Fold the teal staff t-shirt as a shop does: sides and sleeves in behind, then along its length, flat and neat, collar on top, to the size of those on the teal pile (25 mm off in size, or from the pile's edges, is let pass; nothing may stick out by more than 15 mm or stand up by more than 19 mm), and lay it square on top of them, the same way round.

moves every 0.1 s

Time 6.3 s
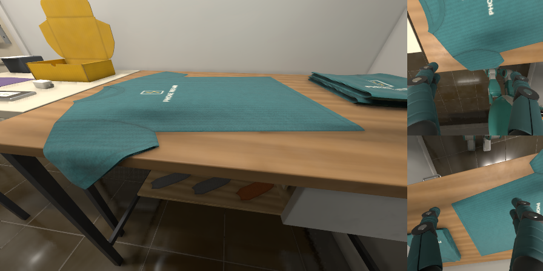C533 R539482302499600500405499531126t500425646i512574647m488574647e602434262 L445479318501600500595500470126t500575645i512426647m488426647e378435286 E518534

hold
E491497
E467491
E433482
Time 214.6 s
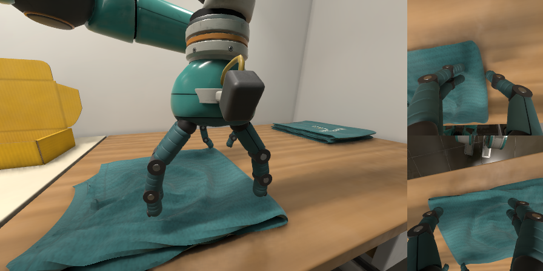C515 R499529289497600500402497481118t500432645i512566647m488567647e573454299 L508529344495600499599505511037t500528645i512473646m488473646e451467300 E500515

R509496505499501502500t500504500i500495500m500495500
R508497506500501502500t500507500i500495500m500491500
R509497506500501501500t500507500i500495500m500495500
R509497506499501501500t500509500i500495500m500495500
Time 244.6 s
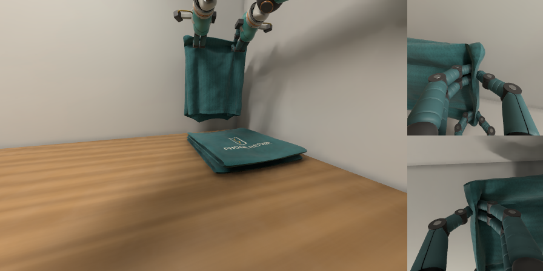C515 R529448421481518597503598483003t500490643i512509644m488509644e570437295 L490446406484517597497401517004t500510643i512489645m488488645e446445298 E500515

R500506501501496500500 L498507500500498500500e502499500
R499506500501496500500 L497506500e500497499
R499506500500496500500 L498506500500499500500e500497499
R499506501500497500500 L497506500500499500500
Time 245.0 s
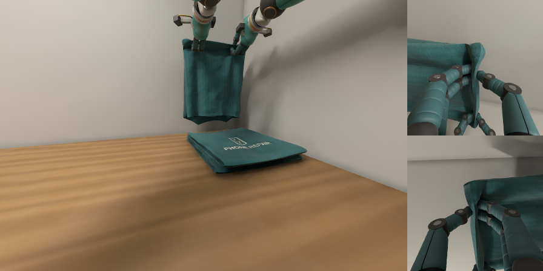C515 R529450421475517595504599484003t500490643i512509644m488509644e571439295 L489449406482517597497401517004t500510643i512489645m488488645e446444298 E500515

R499508501500497500500 L498507499500499500500
R499506500 L498506500500499500500
R501506500 L499507500
R500506500 L499507500
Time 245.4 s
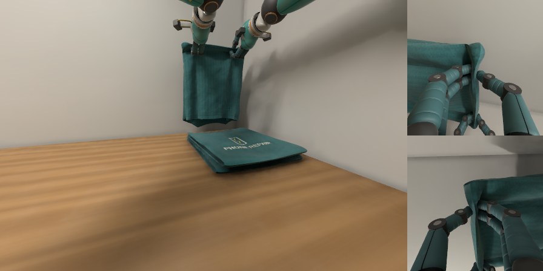C515 R529453421472517595505599484003t500490643i512509644m488509644e572441296 L489452406481517597497402517004t500510643i512489645m488488645e446445298 E500515

R500506500 L499506499
R500507500 L499507499
R501507499 L500507499
R501506499499500500500 L500507499
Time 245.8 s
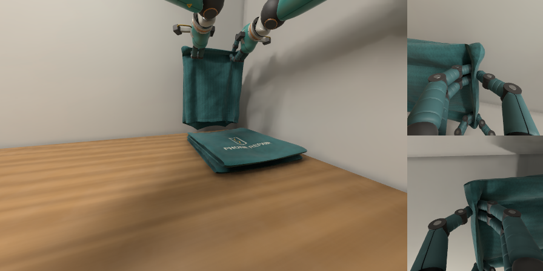C515 R529457421473517595505599483003t500490643i512509644m488509644e574443296 L489455406481517597497402517004t500510643i512489645m488488645e445447299 E500515

R501506500 L500506499
R499505499 L500505499499500499500
R500506499 L500505499
R501505499 L500505499
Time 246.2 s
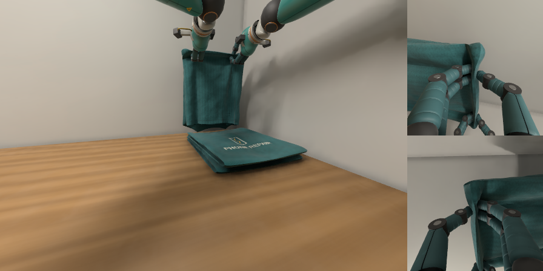C515 R529459420473518594505598482003t500490643i512509644m488509644e575444296 L489458406481519596496402518004t500510643i512489645m488488645e444448299 E500515

R501504499500500499500 L500505499
R501503499 L500503499
R501502500 L500503499
R501502500
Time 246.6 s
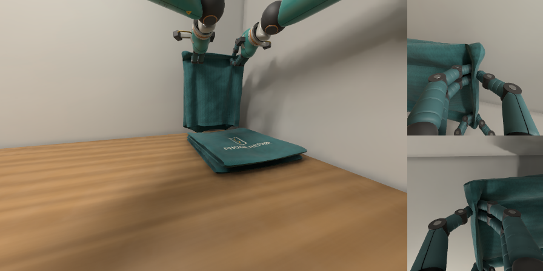C515 R529461420473519594506598482003t500490643i512509644m488509644e575445296 L489459405481518596496402518004t500510643i512489645m488488645e444448299 E500515

R500501500
hold
R500500500 L500500499
hold
